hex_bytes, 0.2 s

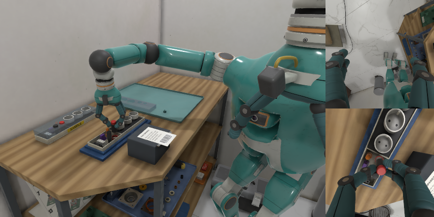R -175 376 671, 6 99 11, 100 -6 3, 12, tips 0 -15 145, 12 15 147, -12 14 146. L 164 174 231, 0 100 0, -53 0 85, 126, tips 0 75 145, 12 -74 147, -12 -74 147. Base. Camera 462, 1 42 91, 100 -3 0

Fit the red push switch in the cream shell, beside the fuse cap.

7F97FC86B800800800FFF800800800800800800800800800800800800800800800000800800800800800800800800800800800800
